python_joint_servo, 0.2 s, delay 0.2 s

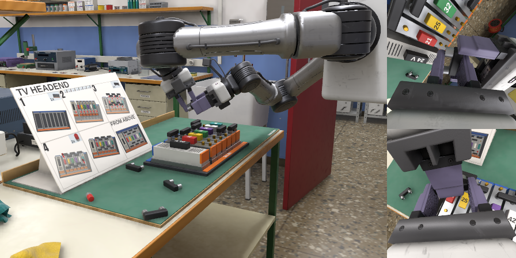R joints 48 19 -71 122 6 -77 55, 473 56 189, 75 44 -50, 50 -86 0, 54. L joints 87 28 -96 89 117 -82 -1, 490 66 192, -43 -26 -87, -75 -44 50, 25. Torso joints 410. Base. Camera -74 1098 417, 46 -85 -25, -88 -47 -1
right.servo_j([0.833, 0.331, -1.238, 2.134, 0.105, -1.344, 0.966])
right.gripper.move(0.054)
left.servo_j([1.515, 0.483, -1.673, 1.561, 2.046, -1.433, -0.025])
left.gripper.move(0.025)
torso.move(0.410)
base.move(0.000, 0.000, 0.000)

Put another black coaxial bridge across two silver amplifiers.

right.servo_j([0.833, 0.331, -1.238, 2.134, 0.105, -1.346, 0.966])
right.gripper.move(0.044)
left.servo_j([1.513, 0.483, -1.672, 1.559, 2.048, -1.434, -0.027])
left.gripper.move(0.039)
